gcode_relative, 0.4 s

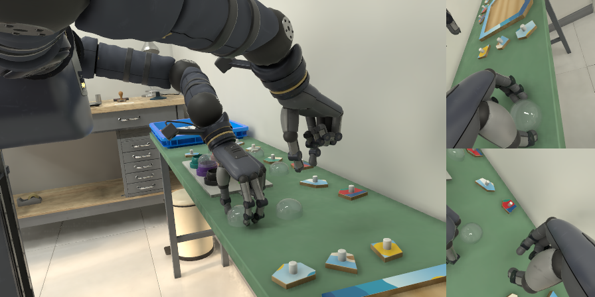R 471 -310 137, 0 0 -100, 91 42 0, 12, tips 15 28 124, 15 66 125, 7 44 74, -10 41 66, -21 39 60. L 387 -199 19, 0 0 -100, -39 92 0, 50, tips 15 -11 124, 24 -74 126, 7 -78 126, -10 -40 66, -22 -39 60. Base. Camera 179 -829 301, 27 94 -22, 95 -30 -8

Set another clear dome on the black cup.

T1 G91 G1 X0.0 Y0.0 Z0.0 A0.0 B0.0 C0.0 S12.7
T2 G91 G1 X0.0 Y0.0 Z0.0 A0.0 B0.0 C0.0 S31.4
T2 M100 (thumb) 1.1 -13.2 -1.0
T2 M100 (index) -1.0 0.9 -1.0
T2 M100 (middle) -1.1 6.5 -1.0
T2 M100 (ring) 0.0 -0.1 -2.9
T2 M100 (little) 0.7 0.1 -2.5
